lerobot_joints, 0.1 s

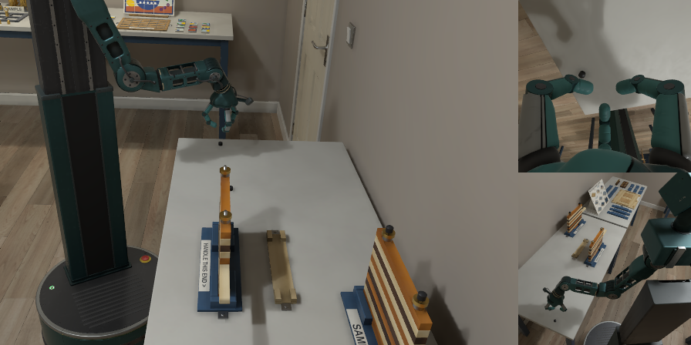R joints -80 16 81 21 -65 147, 125 443 97, -1 -4 -100, 34 -94 3, 38, tips 0 -27 136, 23 14 136, -24 14 137. Torso joints 835. Base. Camera 1570 -326 864, -73 47 -50, 52 85 6
{"j1.pos": -79.5, "j2.pos": 16.0, "j3.pos": 81.3, "j4.pos": 21.0, "j5.pos": -65.0, "j6.pos": 147.0, "grip.pos": 26, "thumb_x.pos": 0.0, "thumb_y.pos": -27.1, "thumb_z.pos": 136.3, "index_x.pos": 23.5, "index_y.pos": 13.6, "index_z.pos": 136.5, "middle_x.pos": -23.6, "middle_y.pos": 13.7, "middle_z.pos": 136.7, "t1.pos": 835.5, "forward.pos": 0.0, "left.pos": 0.0, "turn_left.pos": 0.0}

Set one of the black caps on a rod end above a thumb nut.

{"j1.pos": -84.8, "j2.pos": 18.3, "j3.pos": 71.9, "j4.pos": 21.8, "j5.pos": -56.5, "j6.pos": 144.7, "grip.pos": 25, "thumb_x.pos": 0.0, "thumb_y.pos": -27.0, "thumb_z.pos": 136.3, "index_x.pos": 24.2, "index_y.pos": 14.1, "index_z.pos": 136.3, "middle_x.pos": -23.6, "middle_y.pos": 13.6, "middle_z.pos": 136.8, "t1.pos": 835.5, "forward.pos": 0.0, "left.pos": 0.0, "turn_left.pos": 0.0}
